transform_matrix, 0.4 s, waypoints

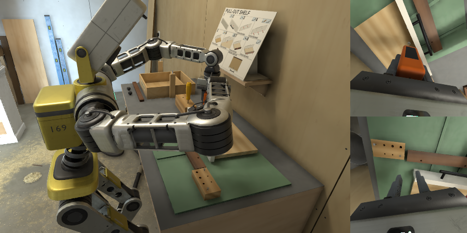R 426 -157 976, 0 0 -100, -31 95 0, 36. L 519 46 1013, 0 0 -100, -71 70 0, 42. Base. Camera 73 -743 1431, 30 83 -48, 94 -33 2
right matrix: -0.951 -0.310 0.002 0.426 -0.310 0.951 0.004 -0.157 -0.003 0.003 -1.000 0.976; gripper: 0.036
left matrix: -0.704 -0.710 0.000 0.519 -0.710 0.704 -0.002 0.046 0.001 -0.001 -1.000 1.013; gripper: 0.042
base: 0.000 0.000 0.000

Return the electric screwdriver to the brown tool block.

right matrix: -0.951 -0.310 0.000 0.427 -0.310 0.951 0.004 -0.157 -0.001 0.004 -1.000 0.975
left matrix: -0.718 -0.696 -0.005 0.518 -0.696 0.718 -0.002 0.045 0.005 0.002 -1.000 1.000; gripper: 0.032
